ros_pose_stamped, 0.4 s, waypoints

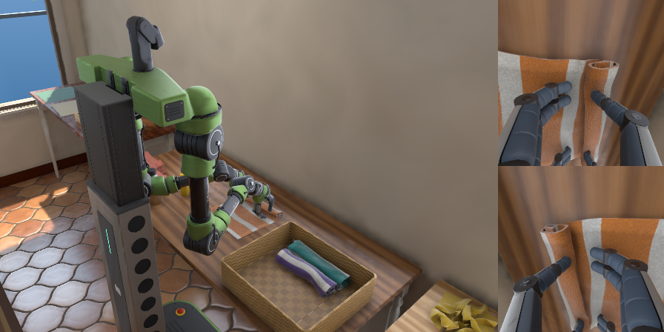R 510 -91 832, 29 -1 -96, -96 1 -29, 28, tips 0 -23 146, 12 22 146, -12 22 146. L 504 65 832, 29 -1 -96, 96 -1 29, 28, tips 0 23 146, 12 -22 146, -12 -22 147. Base. Camera -574 -1198 1920, 58 66 -48, 75 -66 1
right_pose: {position: {x: 0.5096, y: -0.0915, z: 0.8320}, orientation: {x: -0.695, y: 0.704, z: -0.105, w: 0.101}}
right_gripper: {position: 0.0276}
right_thumb: {thumb_x: 0.0000, thumb_y: -0.0230, thumb_z: 0.1455}
right_index: {index_x: 0.0115, index_y: 0.0216, index_z: 0.1465}
right_middle: {middle_x: -0.0115, middle_y: 0.0218, middle_z: 0.1464}
left_pose: {position: {x: 0.5042, y: 0.0650, z: 0.8319}, orientation: {x: 0.702, y: 0.697, z: 0.101, w: 0.105}}
left_gripper: {position: 0.0278}
left_thumb: {thumb_x: 0.0000, thumb_y: 0.0232, thumb_z: 0.1456}
left_index: {index_x: 0.0115, index_y: -0.0216, index_z: 0.1465}
left_middle: {middle_x: -0.0115, middle_y: -0.0217, middle_z: 0.1468}
base: {forward: 0.0000, left: 0.0000, turn_left: 0.000}

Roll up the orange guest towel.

right_pose: {position: {x: 0.5048, y: -0.0917, z: 0.8322}, orientation: {x: -0.699, y: 0.707, z: -0.079, w: 0.074}}
right_gripper: {position: 0.0280}
right_thumb: {thumb_x: 0.0000, thumb_y: -0.0232, thumb_z: 0.1455}
right_index: {index_x: 0.0115, index_y: 0.0225, index_z: 0.1464}
right_middle: {middle_x: -0.0115, middle_y: 0.0221, middle_z: 0.1464}
left_pose: {position: {x: 0.4994, y: 0.0649, z: 0.8320}, orientation: {x: 0.705, y: 0.700, z: 0.078, w: 0.078}}
left_gripper: {position: 0.0279}
left_thumb: {thumb_x: 0.0000, thumb_y: 0.0234, thumb_z: 0.1456}
left_index: {index_x: 0.0115, index_y: -0.0219, index_z: 0.1464}
left_middle: {middle_x: -0.0115, middle_y: -0.0219, middle_z: 0.1468}
